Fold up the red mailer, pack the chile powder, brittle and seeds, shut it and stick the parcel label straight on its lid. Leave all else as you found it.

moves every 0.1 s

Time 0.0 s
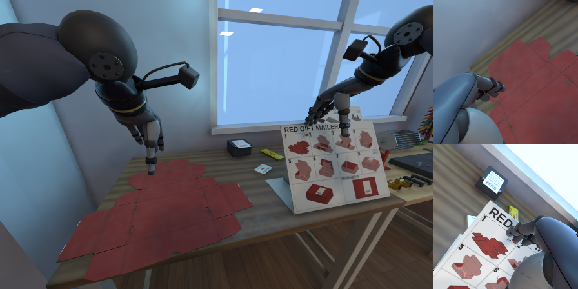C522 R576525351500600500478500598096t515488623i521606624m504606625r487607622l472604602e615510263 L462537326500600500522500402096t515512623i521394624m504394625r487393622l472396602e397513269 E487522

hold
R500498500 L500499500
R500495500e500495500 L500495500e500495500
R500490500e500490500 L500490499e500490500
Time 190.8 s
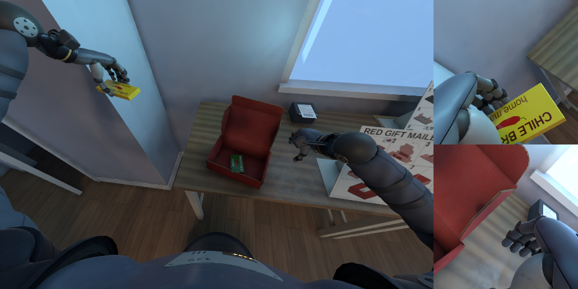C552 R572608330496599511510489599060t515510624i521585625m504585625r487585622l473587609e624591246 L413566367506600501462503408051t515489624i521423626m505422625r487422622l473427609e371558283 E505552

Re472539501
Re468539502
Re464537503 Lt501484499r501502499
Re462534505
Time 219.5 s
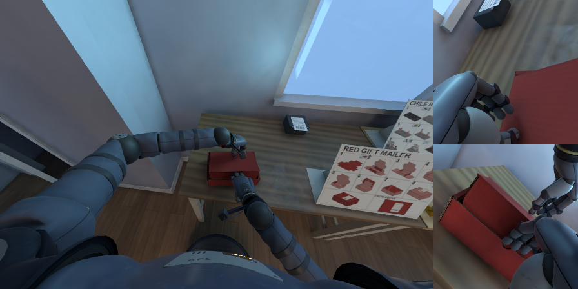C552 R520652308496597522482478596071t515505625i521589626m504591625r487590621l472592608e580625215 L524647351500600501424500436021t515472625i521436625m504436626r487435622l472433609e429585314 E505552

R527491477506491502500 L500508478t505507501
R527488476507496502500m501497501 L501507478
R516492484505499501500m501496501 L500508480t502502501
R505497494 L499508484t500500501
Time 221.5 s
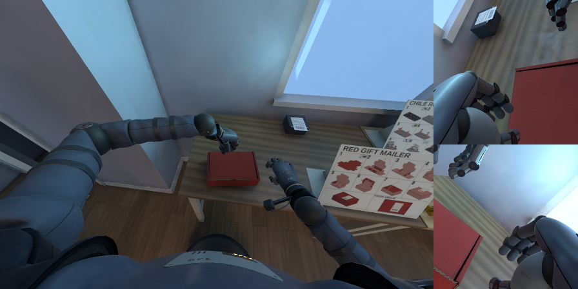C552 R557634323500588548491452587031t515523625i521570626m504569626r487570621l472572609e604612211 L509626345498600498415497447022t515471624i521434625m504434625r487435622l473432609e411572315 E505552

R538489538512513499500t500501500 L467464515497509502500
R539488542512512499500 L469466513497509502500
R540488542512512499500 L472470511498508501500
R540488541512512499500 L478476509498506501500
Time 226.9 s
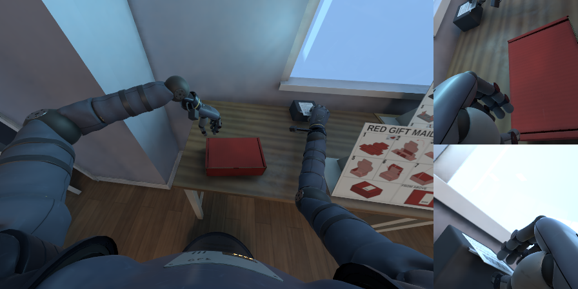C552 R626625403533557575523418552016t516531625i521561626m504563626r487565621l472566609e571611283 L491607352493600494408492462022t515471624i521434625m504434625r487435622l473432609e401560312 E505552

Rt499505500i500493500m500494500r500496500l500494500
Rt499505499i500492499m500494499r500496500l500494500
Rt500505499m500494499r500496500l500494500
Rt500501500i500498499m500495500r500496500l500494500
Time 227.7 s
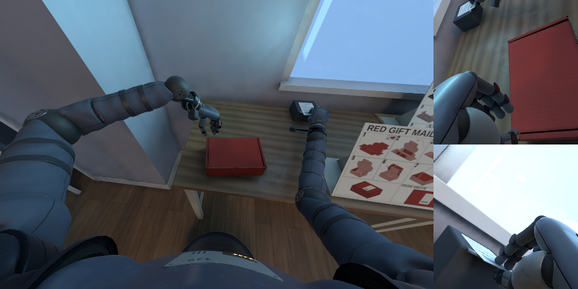C552 R626625403533557575523418552002t515537624i521553626m504555625r487552622l472551610e571611283 L491607352493600494408492462022t515471624i521434625m504434625r487435622l473432609e401560312 E505552

Rr501496499
Rr501494498
Ri499488496m501495498r502493497l500499500
Rt502516494i499488495
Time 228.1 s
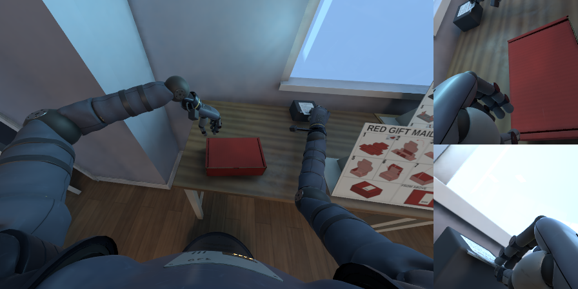C552 R626624403534556575523417552000t515539623i521552626m504554625r487552623l472550610e571611283 L491607352494600494408492462022t515471624i521434625m504434625r487435622l473432609e401560312 E505552

hold
Rm500496498r501494497
hold
hold
R500500498
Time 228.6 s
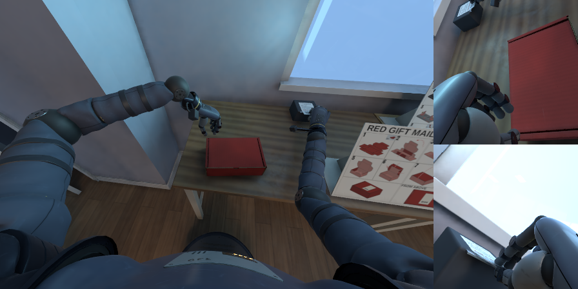C552 R626624403533556576523417552000t515539623i520552626m504553625r487552622l472549610e571611283 L491607352494600494408492462022t515471624i521434625m504434625r487435622l473432609e401560312 E505552

R499495495
R497487491
R494478488
R489469489e541501474
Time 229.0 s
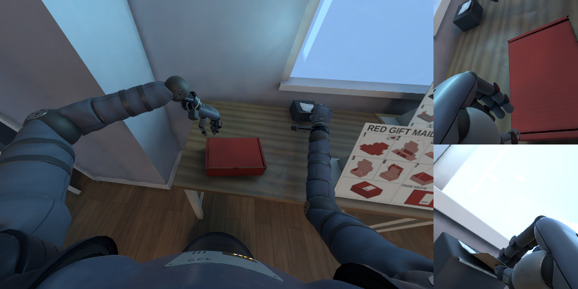C552 R625619400533557575523418552000t515541623i520551625m504552624r488547620l472549610e579614275 L491607352494600494408492462022t515471624i521434625m504434625r487435622l473432609e401560312 E505552

R484464492m500496499r500501500e540495480
R481462495
R479462497 L499500500
R481465497
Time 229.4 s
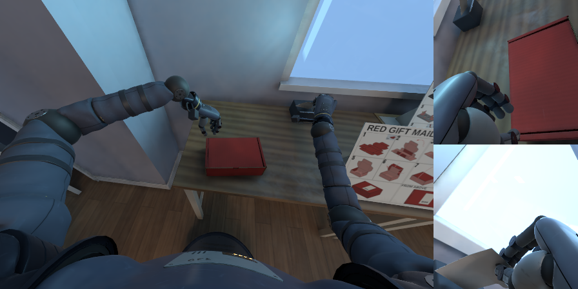C552 R617603397533557575524418552000t515541623i520551625m504553625r488548620l472549610e592612269 L491607352493600494408491462022t515471624i521434625m504434625r487435622l473432609e401560312 E505552

R486472497
R493483498
hold
hold
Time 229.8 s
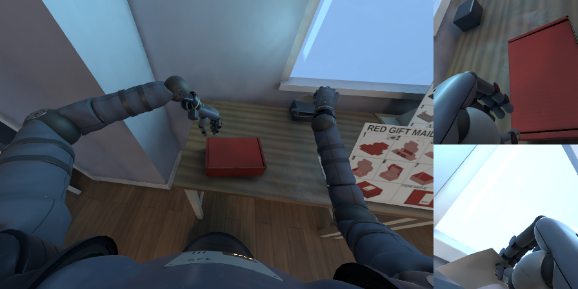C552 R613595396533557575523418552000t515541623i520551625m504553625r488548620l472549610e594610270 L491607352493600494408492462022t515471624i521434625m504434625r487435622l473432609e401560312 E505552

hold
R487500491500499499500 L500500500
R473500482500498498500
R460500473500497498500m500495497e495514479
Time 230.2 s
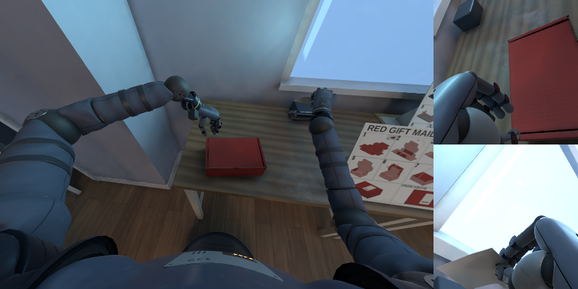C552 R608595392533557575521418553000t515541623i520551625m504553625r488548620l472549610e593612266 L491607352493600494408491462022t515471624i521434625m504434625r487435622l473432609e401560312 E505552

R452499468500497497500e492516476
R446500464500497497500e488518475
R443501463500497497500e484518476
R442501463500497496500
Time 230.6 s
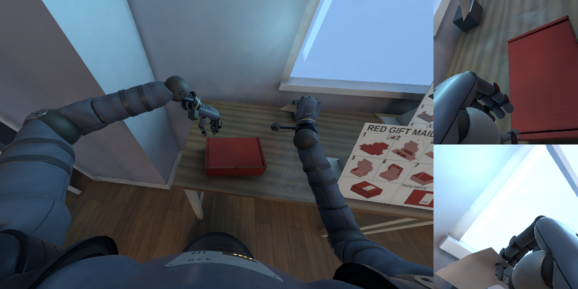C552 R585595378532555577516417553000t515541623i520551625m504552624r488548620l472549610e589620256 L491607352493600493408491462022t515471624i521434625m504434625r487435622l473432609e401560312 E505552

R442500463500496496500
R443500462500496497500
R443500462500497497500e475513479
R442501462500497496500e474512480
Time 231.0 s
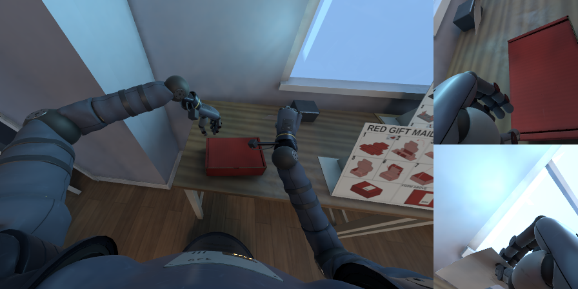C552 R561595361530554579509416554000t515541623i520551625m504552624r488548620l472549610e578626246 L491607352493600494408491462022t515471624i521434625m504434625r487435622l473432609e401560312 E505552

R442500463500496496500e474510481
R442500463500496497500e482506487
R444500464500497497500e489503494
R452502468500497497500e493502499
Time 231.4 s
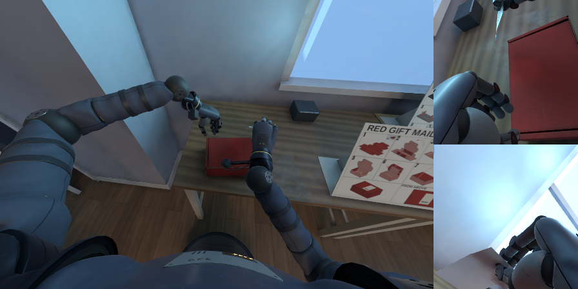C552 R536595346529552580502416554000t515541623i520551625m504552624r488548620l472549610e570629241 L491607352493600494408492462022t515471624i521434625m504434625r487435622l473432609e401560312 E505552

R461503475500497497500e496501503
R473507483e501499505
R484509490500499499500e502499502
R493507496
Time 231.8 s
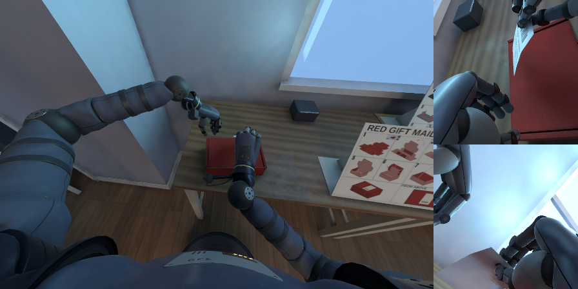C552 R524597337529551581498416554000t515541623i520551625m504552624r488548620l472549610e569629241 L491607352493600494408492462022t515471624i521434625m504434625r487435622l473432609e401560312 E505552

hold
hold
hold
R500506503 L509502504
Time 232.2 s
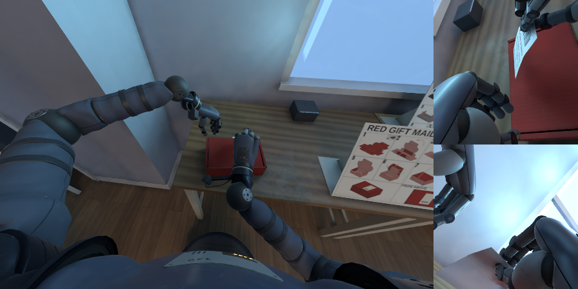C552 R523598337528551581498416554000t515541623i520551625m504552624r488548620l472549610e569629241 L491607352493600494408492462022t515471624i521434625m504434625r487435622l473432609e401560312 E505552

R500512505500500501500t501513495 L518504509
R501514505 L522505510
R501512504500500501500 L520504510
R500509502 L515503507
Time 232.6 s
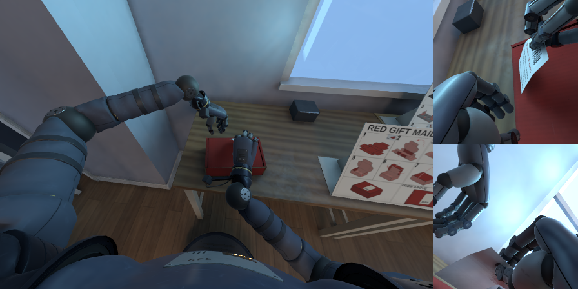C552 R523603339528551581499416554000t515541623i520551625m504552624r488548620l472549610e570629240 L499609356493600493408491462022t515471624i521434625m504434625r487435622l473432609e409562316 E505552

R500509499 L513502505
R500511493503500501500 L519503503
R500514487506500502500 L528504500
R501518484507501502500 L532505495e524499508
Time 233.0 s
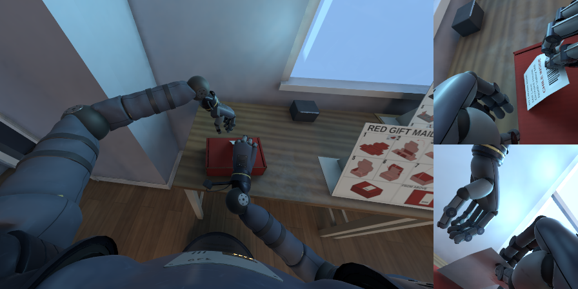C552 R523608337527548583500413550000t515541623i520551625m504552624r488548620l472549610e572629236 L508610357493600493408491462022t515471624i521434625m504434625r487435622l473432609e417563319 E505552

R501519485508501501500 L531505490
R500520487508501501500 L525506485
R499520490508501501500 L519509481
R499518493507500501500 L510510479
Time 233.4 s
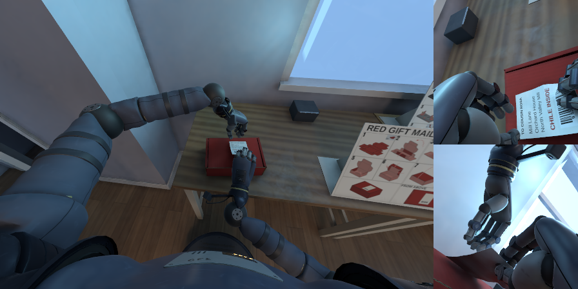C552 R523617331528538588502408539000t515541623i520551625m504552624r488548620l472549610e575629231 L519613352493600493408491462022t515471624i521434625m504434625r487435622l473432609e424564321 E505552

R500515495505500501500 L504512479
R500509497 L500514481
R500503499 L500515485
L500513490
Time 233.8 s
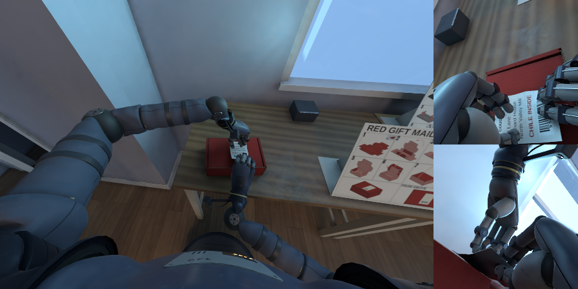C552 R523621330527534590503406535000t515541623i520551625m504552624r488548620l472549610e576628231 L520619344493600494408492462022t515471624i521434625m504434625r487435622l473432609e423567320 E505552

R500500501500500500500 L500511494
R500500500 L500508498
L499505500
L499504500
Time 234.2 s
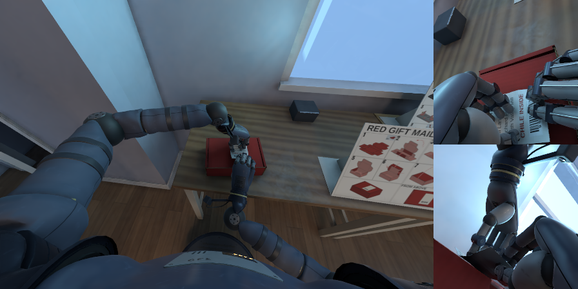C552 R523621330527535590503406535000t515541623i520551625m504552624r488549621l472549610e576628231 L520622342494600494408492462021t515471624i521435625m504434625r487435622l473432609e422569319 E505552

R500499500
Li500499501
hold
Rt500510496i500492497m501496498 L498503500
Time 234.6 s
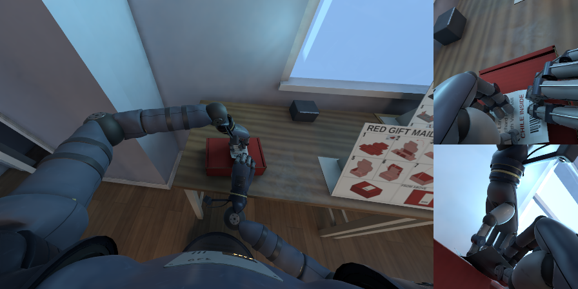C552 R523621330527535590503406535000t515541623i520551625m504552624r488550621l472549610e576628231 L520622342494600494408492462021t515471624i521436625m504434625r487435622l473432609e422569319 E505552

R500499500t500503499i500497499m500499499r500499500 L496503502
R500498501t500499500i500501500m500501500r500501500l500501500 L493504504i500498501
R500497502t500498500i500503500m499502500r500502500l500503500 L490504506
R500497502t500497500i500504500m500504500r500504500l500504500 L489503507i500499500
